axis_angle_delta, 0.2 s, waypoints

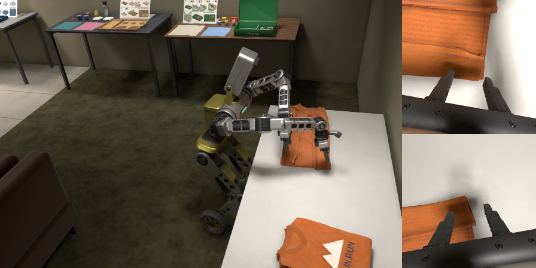R 634 -106 889, 28 5 -96, 26 -97 2, 55. L 420 -100 892, 16 3 -99, 8 -100 -2, 55. Base. Camera 821 -1704 2133, -42 70 -57, 88 46 -9

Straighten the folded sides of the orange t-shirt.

right position: 0.1 0.8 -1.1; rotation: 0.26 -0.07 -0.96 4.9
left position: -0.2 -3.3 -1.4; rotation: -0.15 -0.17 0.97 4.9
base: 0.0 0.0 0.0
